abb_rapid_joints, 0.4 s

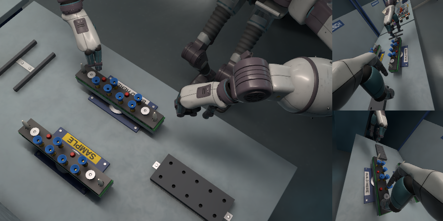R joints 141 55 -89 108 105 -63 -6, 723 -140 162, 0 0 -100, 52 86 0, 30, tips 21 23 153, 22 93 155, 9 55 93. L joints 141 65 -85 112 106 -68 -8, 687 231 179, 1 2 -100, -57 82 1, 31, tips 21 -23 153, 22 -93 155, 9 -55 93. Torso joints 268. Base. Camera 1088 429 1058, -36 -27 -89, -63 78 2
T_ROB_R: MoveAbsJ [141.4,54.6,-89.2,107.6,105.3,-62.5,-5.5], vmax, fine, tool0;
T_ROB_R: g_MoveTo 30.2;
T_ROB_R: Set_thumb [21.2,23.3,153.0];
T_ROB_R: Set_index [21.6,93.1,154.5];
T_ROB_R: Set_middle [8.5,54.7,92.6];
T_ROB_L: MoveAbsJ [141.1,65.1,-85.2,111.7,106.0,-67.8,-7.7], vmax, fine, tool0;
T_ROB_L: g_MoveTo 30.6;
T_ROB_L: Set_thumb [21.0,-23.2,153.2];
T_ROB_L: Set_index [21.6,-93.5,154.8];
T_ROB_L: Set_middle [8.9,-54.7,93.1];
Set_torso [268.2];
Set_base [0.0,0.0,0.0];

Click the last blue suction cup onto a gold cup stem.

T_ROB_R: MoveAbsJ [140.5,63.0,-87.3,106.8,109.6,-66.8,-14.8], vmax, fine, tool0;
T_ROB_R: g_MoveTo 30.6;
T_ROB_R: Set_thumb [21.4,23.1,153.1];
T_ROB_R: Set_index [21.4,93.2,154.5];
T_ROB_R: Set_middle [8.7,54.2,92.6];
T_ROB_L: MoveAbsJ [141.0,65.1,-85.3,111.7,105.9,-67.7,-7.7], vmax, fine, tool0;
T_ROB_L: g_MoveTo 30.7;
T_ROB_L: Set_thumb [21.2,-23.0,153.3];
T_ROB_L: Set_index [21.4,-93.6,154.8];
T_ROB_L: Set_middle [8.9,-54.8,93.2];
Set_torso [270.3];
Set_base [0.0,0.1,0.0];
